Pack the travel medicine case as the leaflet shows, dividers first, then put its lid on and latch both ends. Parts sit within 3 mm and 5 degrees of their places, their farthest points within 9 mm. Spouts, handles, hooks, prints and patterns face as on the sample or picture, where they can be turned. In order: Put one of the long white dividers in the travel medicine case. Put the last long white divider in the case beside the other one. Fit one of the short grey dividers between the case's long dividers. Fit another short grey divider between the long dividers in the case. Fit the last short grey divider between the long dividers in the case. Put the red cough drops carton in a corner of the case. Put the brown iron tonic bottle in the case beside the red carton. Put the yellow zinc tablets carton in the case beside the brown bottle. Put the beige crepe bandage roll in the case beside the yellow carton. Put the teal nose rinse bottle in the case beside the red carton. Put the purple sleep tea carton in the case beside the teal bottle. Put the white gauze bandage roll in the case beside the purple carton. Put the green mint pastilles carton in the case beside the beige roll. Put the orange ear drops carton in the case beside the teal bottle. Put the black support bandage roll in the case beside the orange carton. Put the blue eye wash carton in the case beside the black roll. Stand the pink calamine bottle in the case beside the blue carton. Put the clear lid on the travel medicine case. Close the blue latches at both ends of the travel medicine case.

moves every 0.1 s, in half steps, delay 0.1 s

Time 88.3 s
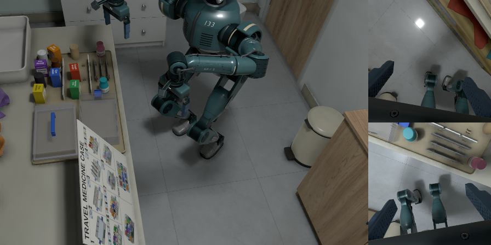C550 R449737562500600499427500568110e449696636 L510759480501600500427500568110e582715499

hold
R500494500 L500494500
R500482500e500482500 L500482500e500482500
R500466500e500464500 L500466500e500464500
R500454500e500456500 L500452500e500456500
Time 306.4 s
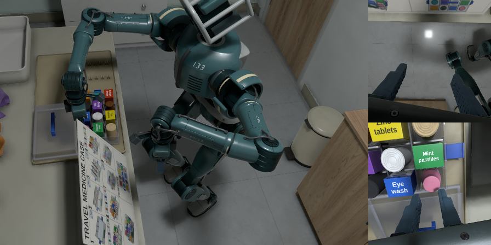C550 R425774466499600499534499406028e430714541 L502757416501600500495500600067e574705394

R474502505500466500500 L470528517501466502500
R474504505500464500500 L470528519501466502500
R477504506500464500500 L470528519500466500500
R475502507500464500500 L470528517500466500500
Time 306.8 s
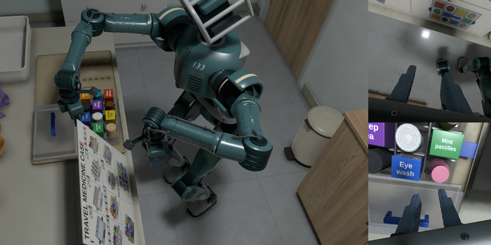C550 R419774468500600499557499418028e430716542 L495763420501600500469500595044e566704394

R475502507500464500500 L470528517501466502500
R475502507500466500500 L470528517501468502500
R477504506500466500500 L470528519500468500500e462496507
R474504505500464500500 L470526519500468500500e463494509
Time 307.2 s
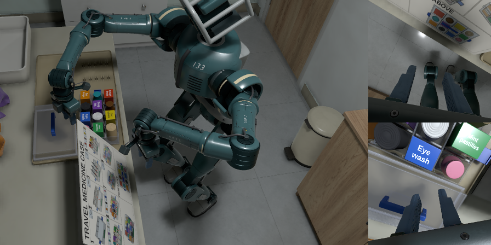C550 R414775469500600499577499436028e429717543 L488769424500600500446500584044e558705395

R474504505501464502500 L474524515500470500500
R476502504501464502500 L481520511500478500500
R477502506500466500500 L487512506501486502500
R475502507500464500500
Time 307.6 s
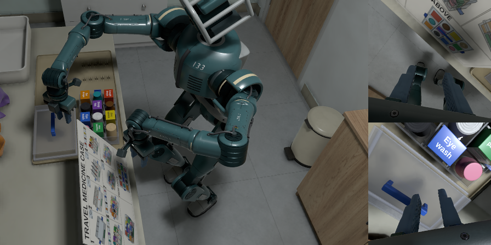C550 R408775470500600500591500460028e429718542 L483774427501600500431500572044e551704397

R473502507500464500500 L498502501500498500500
R474504505500464500500
R477504506500464500500
R477504506500464500500
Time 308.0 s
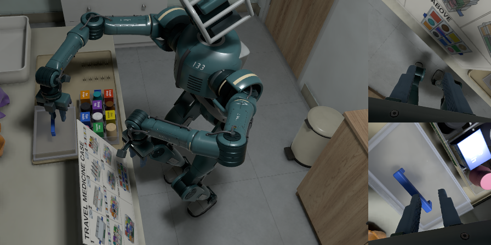C550 R402776471500600499599500486028e429719542 L483775427500600500429500571044e550705397

R475502507500466500500
R476502504500466500500
R478502503500468500500
R482502504500476500500
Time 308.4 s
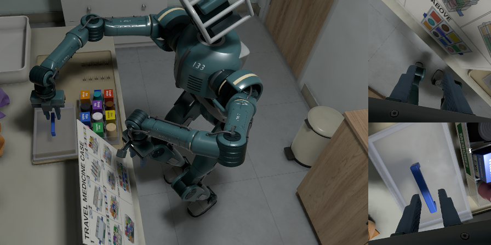C550 R397777473500600500599500512028e429721541 L483774427500600500429500571044e550705397

R489502504499484503500
R494500502
R498500501500498500500
hold
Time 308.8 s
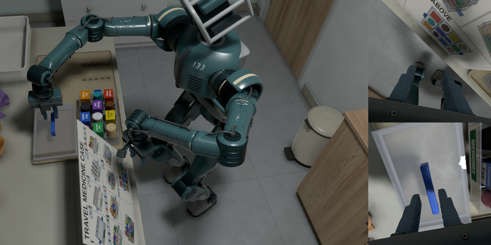C550 R395777473499600499598501522028e429721541 L483774427500600500429500571044e550705397

hold
R500512500
R500524500
R500534500
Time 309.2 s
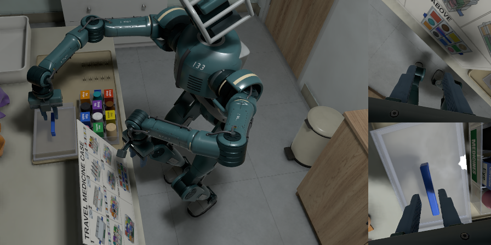C550 R395779473500600499597501522028e429722540 L483774427500600500429500571044e550705397

R500536500
R502534499
R500528500
R500514500
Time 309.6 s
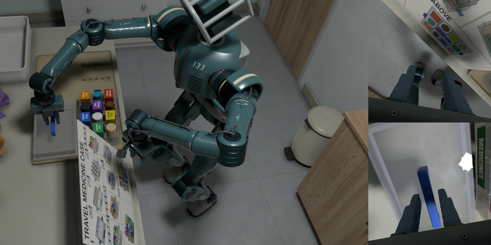C550 R395786473500600499597501522028e429725540 L483774427500600500429500571044e550705397

R500504500
hold
R500500500500500500478
hold
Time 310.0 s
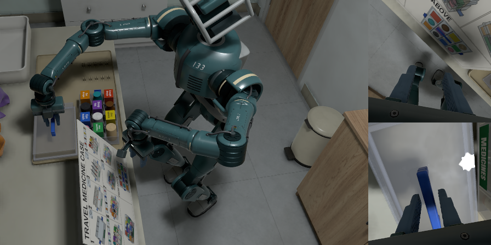C550 R395787473499600499597501522027e429726540 L483774427500600500429500571044e550705397

hold
hold
R500498500
R500484500
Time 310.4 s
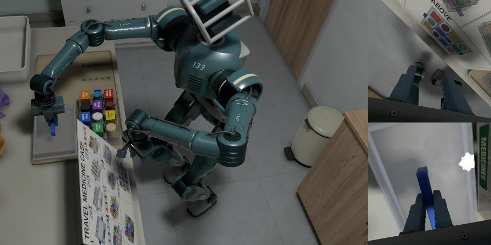C550 R395787473500600499597501522014e429726540 L483774427500600500429500571044e550705397

R500466500
R500440500
R500418500
R500404500
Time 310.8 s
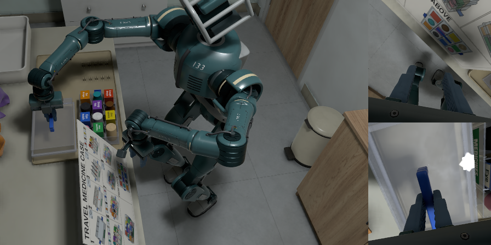C550 R395778473499600499597501522013e429723540 L483775427500600500429500571044e550705397

R507406502e507446495
R532424512500502500500e500456523
R559450524e494468549
R577480533500502500500
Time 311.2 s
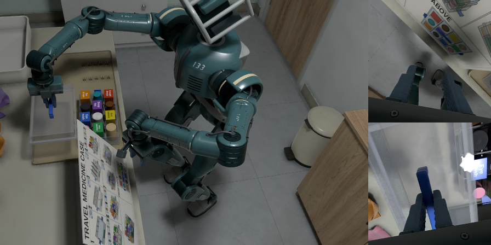C550 R400760475499600499598501521013e430713542 L483774427500600500429500571044e550705397

R588504535
R593514537501502497500 L500498500
R592514538501504497500
R589514537
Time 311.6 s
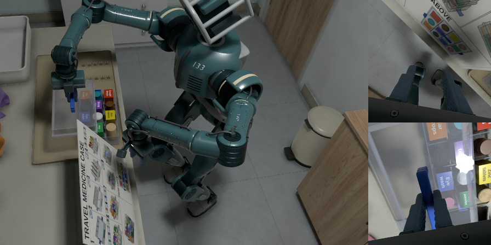C550 R419760483499600500598501520013e428711556 L483774427500600500429500571044e550705397

R583512533499502498500
R565510524499502498500
R541506515
R520504508
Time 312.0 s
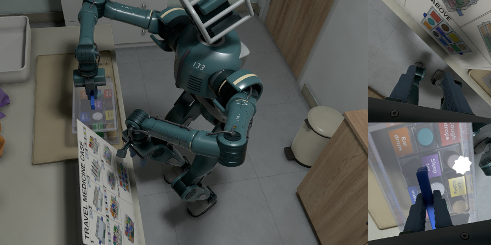C550 R434763489499600499598501518013e428711564 L483774427500600500429500571044e550705397

hold
hold
hold
R500512500
R499528503
